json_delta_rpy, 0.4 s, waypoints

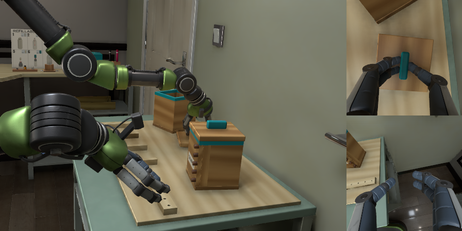R 518 -250 973, 76 7 -64, 9 -100 0, 36, tips 0 -27 146, 12 26 147, -12 26 147. L 731 399 852, 2 34 -94, 100 -4 0, 11, tips 0 14 144, 12 -14 145, -12 -14 144. Base. Camera 446 -879 1296, 15 95 -28, 99 -13 6

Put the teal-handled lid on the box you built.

{"right": {"position": {"x": 0.3, "y": 0.3, "z": -0.1}, "thumb": {"thumb_x": 0.0, "thumb_y": 0.3, "thumb_z": 0.2}, "index": {"index_x": 0.0, "index_y": 0.1, "index_z": -0.1}, "middle": {"middle_x": 0.0, "middle_y": 0.1, "middle_z": -0.1}}, "left": {"position": {"x": -1.3, "y": 0.0, "z": 34.3}, "rotation": {"roll": -0.1, "pitch": 0.1, "yaw": -0.3}, "grip": 0.00, "thumb": {"thumb_x": 0.0, "thumb_y": -15.9, "thumb_z": -7.3}, "index": {"index_x": 0.0, "index_y": 16.2, "index_z": -6.8}, "middle": {"middle_x": 0.0, "middle_y": 8.1, "middle_z": -2.7}}, "base": {"forward": 0.1, "left": -0.1, "turn_left": 0.0}}
